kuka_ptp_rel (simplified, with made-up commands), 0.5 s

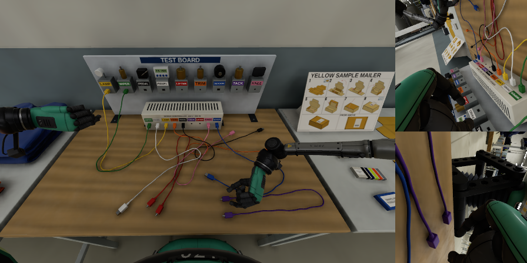R joints 89 55 -127 102 -35 66 -12, 282 -119 54, -2 81 -59, -99 -8 -7, 15, tips 15 26 125, 15 67 125, 7 44 74, -10 40 66, -21 39 59. L joints -9 63 19 98 128 -64 -149, 488 366 244, 88 -29 -37, 33 94 6, 12, tips 16 -28 124, 15 -66 125, 7 -43 74, -10 -40 66, -22 -39 59. Torso joints 309. Base. Head 0 43. Camera 110 0 565, 69 0 -73, 0 -100 0

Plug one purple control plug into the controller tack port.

R: PTP_REL {A1 -1.45, A2 -2.11, A3 0.25, A4 -3.35, A5 -0.07, A6 0.72, A7 -0.82}
R: GRIP(14.8)
L: PTP_REL {A1 0.18, A2 0.05, A3 -0.21, A4 -0.12, A5 0.03, A6 0.01, A7 -0.03}
